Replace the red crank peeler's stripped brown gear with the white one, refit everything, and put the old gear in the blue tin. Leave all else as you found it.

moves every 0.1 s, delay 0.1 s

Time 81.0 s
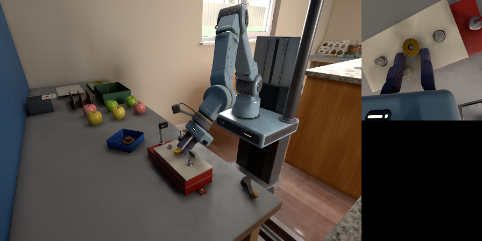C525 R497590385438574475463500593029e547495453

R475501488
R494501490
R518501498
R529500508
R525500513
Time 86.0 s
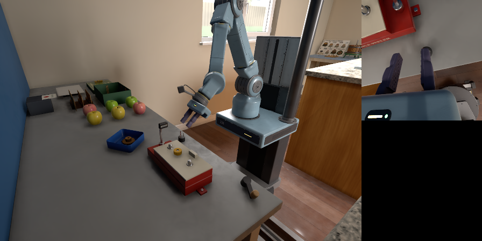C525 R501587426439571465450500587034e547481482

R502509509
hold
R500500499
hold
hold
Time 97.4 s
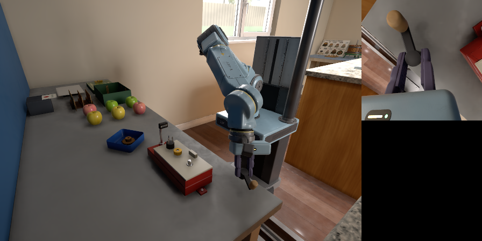C525 R538595359499594465401495490023e527513451

R458479516487489495500e455520547
R454485516487488495500
R454488517487488495500
R453492518487489495500
R454495517488490495500
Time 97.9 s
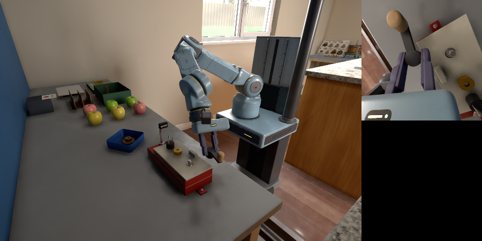C525 R515584368517582446405500470023e504525475

R461500515491492496500
R473504510494494497500
R486504505
R495502502499499500500
hold
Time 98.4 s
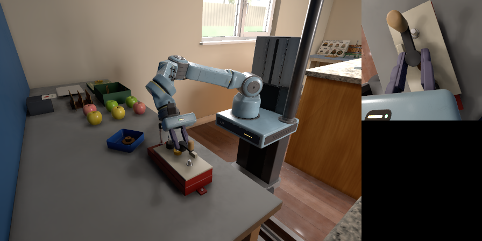C525 R497584375530572437409500458023e494544487

hold
R504500493
R508500486
R510501481
R510500481
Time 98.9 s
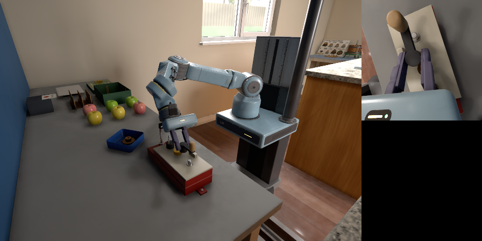C525 R499584372530572437410500457023e494544485

R509501482
R507503486
R504504492
R501504498
R500507500
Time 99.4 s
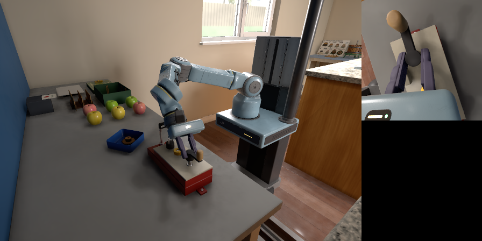C525 R503585364530572437410500457023e496544477

R500510500
R500507500
hold
hold
R500504500
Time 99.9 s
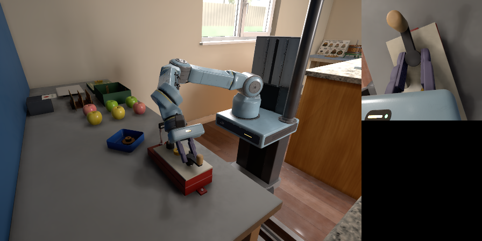C525 R503588364530572437410500457023e496546477

R501509499
R501511498
R501514498
R501515498
hold
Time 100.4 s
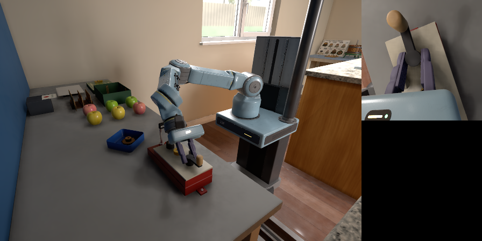C525 R503589364530571436409500458023e496547477

hold
R501506499
R501499500
R501498500
hold
R501498500
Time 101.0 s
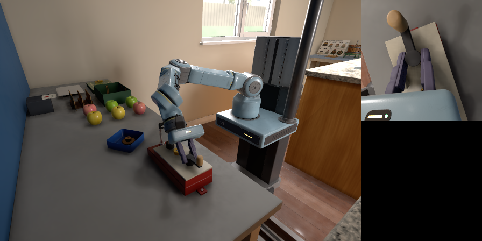C525 R503589364529572437410500457023e496546477

hold
R500498500500500499510
hold
hold
hold
R500500500
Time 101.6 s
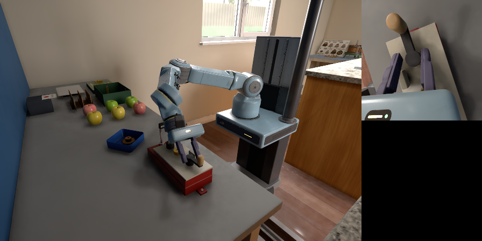C525 R503588364530572437410500457033e496546477

R499494500
R499485500
R503473502
R508465506500500500539
R516462511
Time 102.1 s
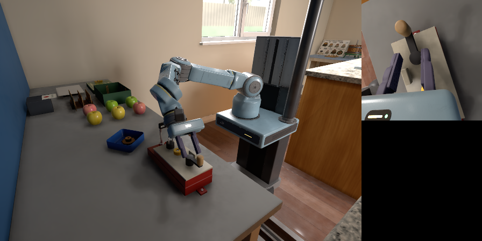C525 R503582364530572437410500457033e497543477

R522465515
R527471518
R529477520
R527485518
R520492513
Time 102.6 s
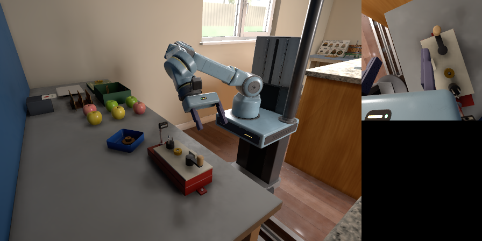C525 R515565372530572437410500457072e500527486

R511497507
hold
hold
hold
hold
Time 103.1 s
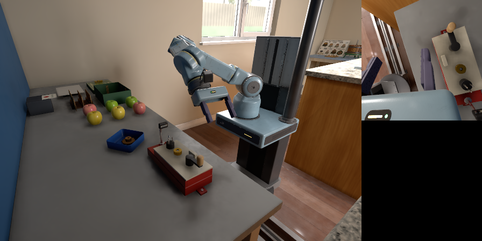C525 R521563376530572437410500457072e502523489

hold
hold
hold
hold
hold
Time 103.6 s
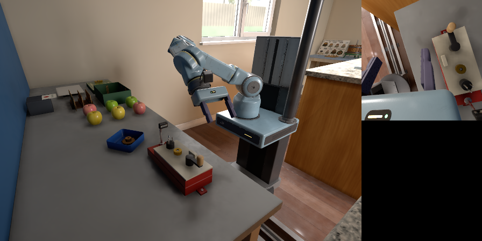C525 R521563376530572437410500457072e501523489

done
